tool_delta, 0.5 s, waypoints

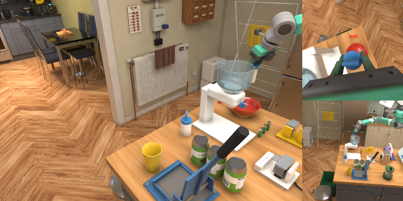R 448 378 895, -21 91 36, 87 0 49, 47. Base. Camera 640, -3 51 86, 100 5 0

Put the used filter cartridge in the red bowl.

R454510608496500508490 B500500500
